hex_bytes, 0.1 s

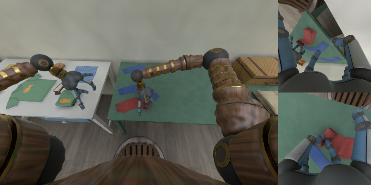R 70 690 357, 29 94 -19, -79 35 50, 1, tips 0 -10 181, 116 0 177, 0 10 180, -116 0 177. L -362 559 392, 43 90 4, -90 43 -8, 51, tips 0 35 179, 146 0 157, 0 -35 179, -146 0 158. Base. Head 0 56. Camera 1548, 0 83 55, 100 0 0

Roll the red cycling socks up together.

7FB83480A8677FE800FFF800800800800800800800800800800800800800800800800800800BD7800800800800800800800800800800800800800800800800800
